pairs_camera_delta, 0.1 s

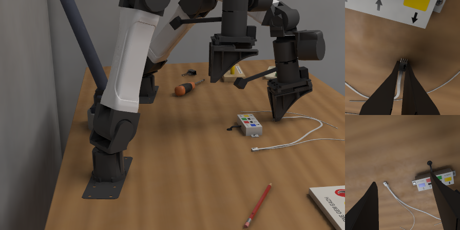R 92 -93 1199, -2 96 26, 2 -26 97, 75. L 269 3 1351, 18 93 32, -14 -30 94, 11. Camera 446, -2 -95 -31

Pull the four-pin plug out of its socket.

L: position x=-1 y=+1 z=+0 rotation rx=+0.0 ry=+0.2 rz=+0.1 grip=+19
